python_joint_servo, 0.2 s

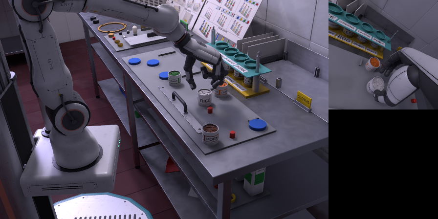R joints -27 -11 126 -33 37 28, 512 205 92, 1 1 -100, 99 12 1, 55, tips 21 27 176, 33 104 178, 9 104 178, -14 57 93, -30 55 84. Torso joints 323. Camera 378 -976 722, -1 85 -53, 100 -2 -5
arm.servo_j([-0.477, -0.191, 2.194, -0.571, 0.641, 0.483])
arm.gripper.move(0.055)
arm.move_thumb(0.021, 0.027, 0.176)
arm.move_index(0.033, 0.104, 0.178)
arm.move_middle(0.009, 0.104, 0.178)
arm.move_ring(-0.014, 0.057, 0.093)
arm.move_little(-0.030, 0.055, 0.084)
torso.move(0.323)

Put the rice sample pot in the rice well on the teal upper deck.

arm.servo_j([-0.473, -0.193, 2.204, -0.576, 0.643, 0.479])
arm.gripper.move(0.058)
arm.move_thumb(0.021, 0.027, 0.177)
arm.move_index(0.034, 0.105, 0.178)
arm.move_middle(0.009, 0.106, 0.178)
arm.move_ring(-0.014, 0.057, 0.094)
arm.move_little(-0.030, 0.056, 0.085)
